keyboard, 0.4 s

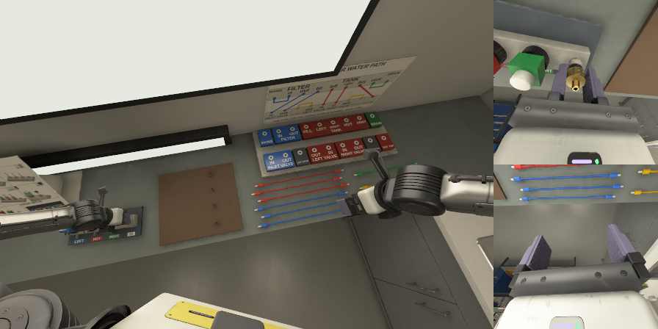R 307 504 93, -4 100 8, 94 1 33, 94. L -485 751 61, 0 100 0, 99 0 14, 29. Base. Head 12 69. Camera 836, 0 93 36, 100 0 0

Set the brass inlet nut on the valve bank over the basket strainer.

L> f8 w1 x29
